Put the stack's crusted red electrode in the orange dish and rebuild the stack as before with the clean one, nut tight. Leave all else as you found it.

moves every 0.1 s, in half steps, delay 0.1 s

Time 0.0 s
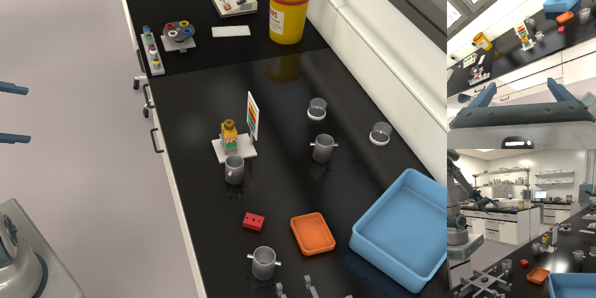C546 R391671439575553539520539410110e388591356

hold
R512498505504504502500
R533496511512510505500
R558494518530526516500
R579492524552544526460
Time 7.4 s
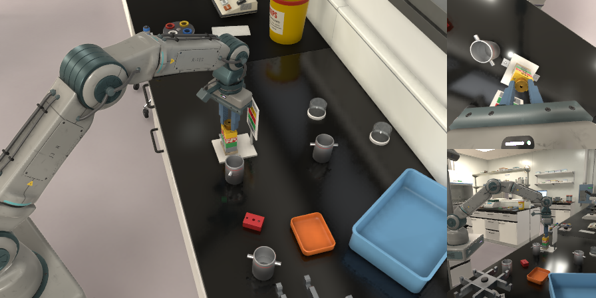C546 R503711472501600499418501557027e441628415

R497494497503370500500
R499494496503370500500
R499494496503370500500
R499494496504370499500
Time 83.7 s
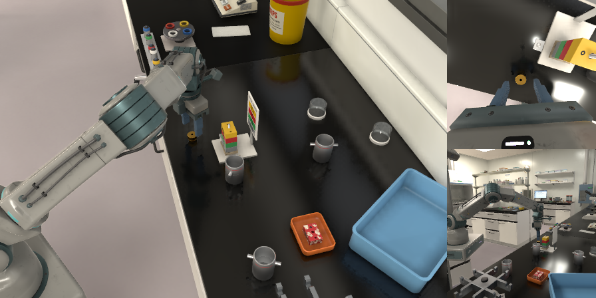C546 R477726483502600501563500422052e460639401

R500502500500500500500
hold
R502500499
R503508500
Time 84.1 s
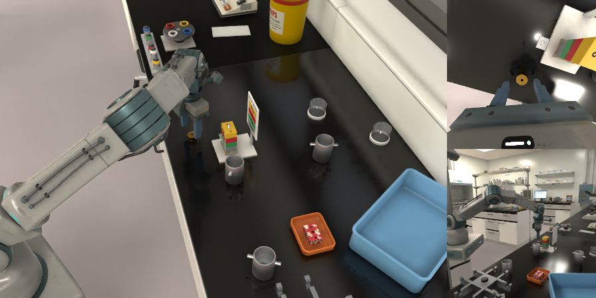C546 R476727483499600500564500423052e460641401

R503520500
R501530502
R501530502
R500522500
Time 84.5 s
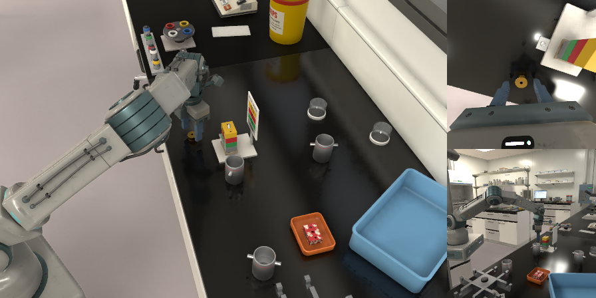C546 R477731483499600500564500423052e461643402

R500512500
hold
R500502500
R500500500500500500460
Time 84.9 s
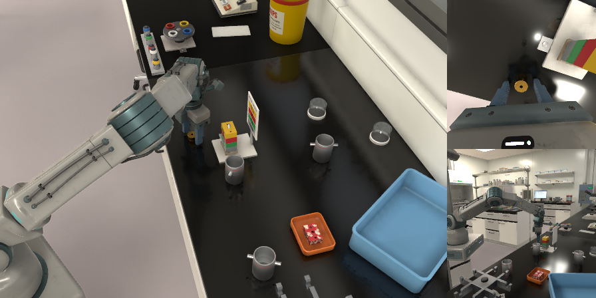C546 R477734483499600500564500423052e462644402

R500500500500500500460
R500500500500500500462
hold
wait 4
R499490498
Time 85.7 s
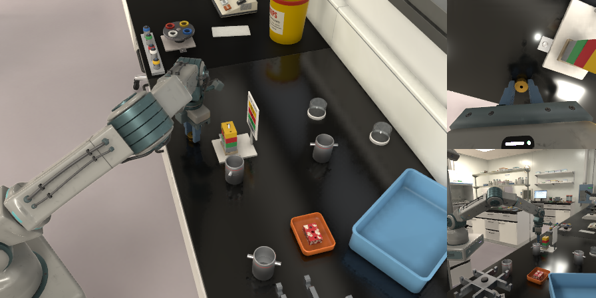C546 R477734483499600500564500423027e462644403

R502474499500498500500
R506438498502492499500
R514408495502484499500
R529388488502476499500
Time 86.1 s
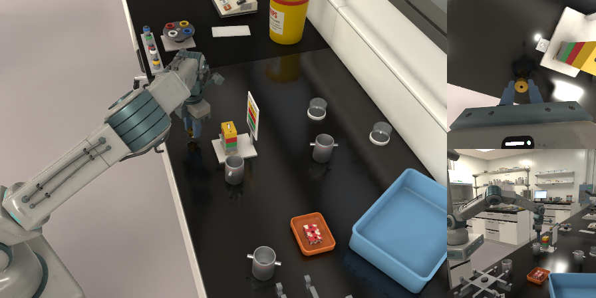C546 R477726483500600501567500425027e461642401

R545392482500472500500
R567404473500472500500
R581422468500472500500e511504479
R593454461500474500500e520520483
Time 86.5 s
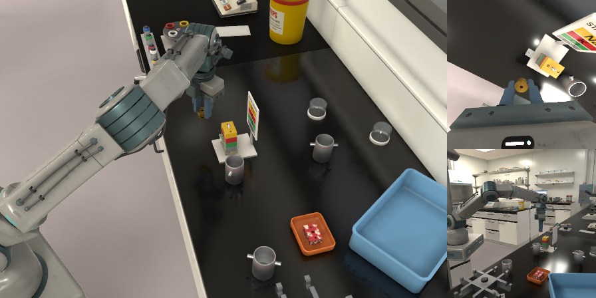C546 R487706479500600500579500439027e459636397

R592488462500476500500e523530487
R567520473502482499500e523532490
R533534487500490497500e520530493
R510528496
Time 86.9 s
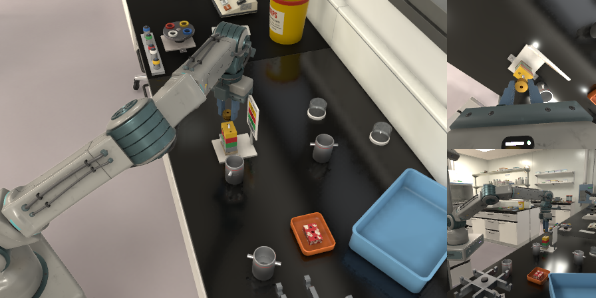C546 R503704473499600500587501451027e463641394

hold
hold
hold
R498502501
R497506500
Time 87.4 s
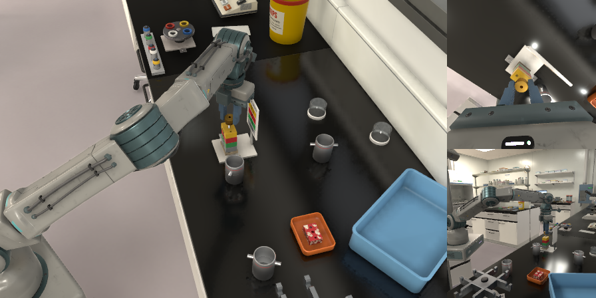C546 R503707472500600500588500452027e465643393

R497510500
R498510501
R498510501
R500510500
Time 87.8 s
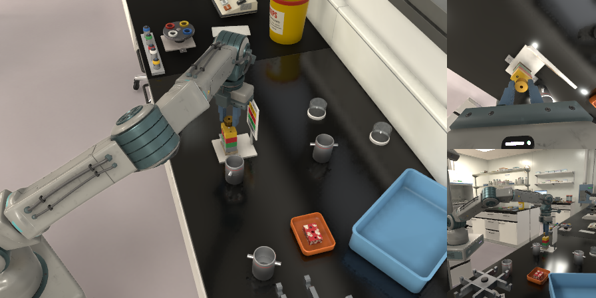C546 R503709473500600500588500452027e465644393

R500508500
R500508500
R500506500
hold
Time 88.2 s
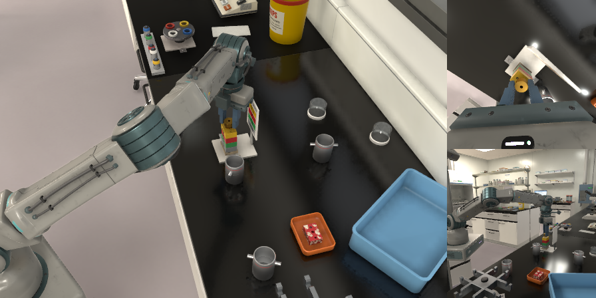C546 R503711473500600500588500452027e465644393

R499500498
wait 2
R499502498498548501500
R499504498500598503500
R499504498498628504500e488482508
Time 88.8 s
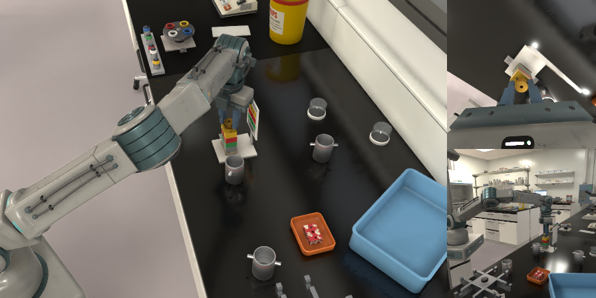C546 R503711473500600500583500444027e465644393

R499504498498630504500
R497504500498630504500
R497504500498630504500
R497504500497630505500e483484515
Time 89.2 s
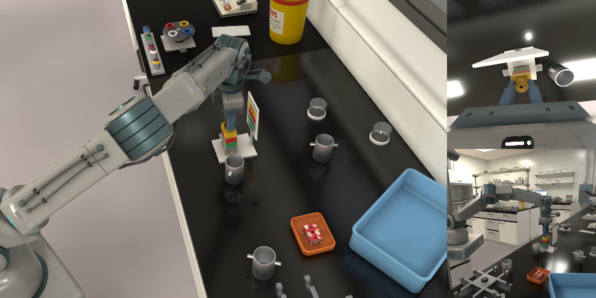C546 R503711472501600501509501400027e462639395

R497504500497632505500
R497504500495632504500
R497504500495630504500
R496504501497630505500e483488517
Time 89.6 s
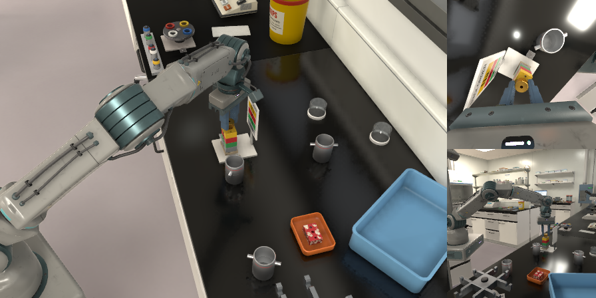C546 R503711472501600501428501431027e458635398

R496504501497630505500
R496504501497630505500
R496504501497630505500
R496504501500630506500
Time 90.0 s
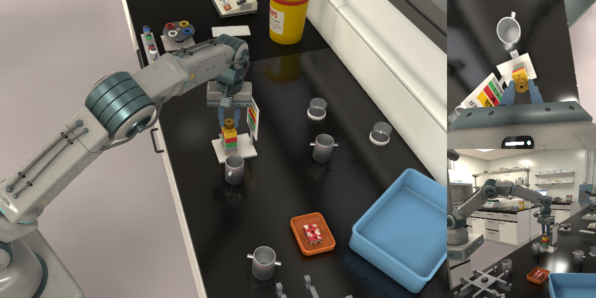C546 R503711472501600500401501513027e454632402

R497504503500630506500e485494519
R497504503500630506500
R497504503500630506500
R497504503498628504500
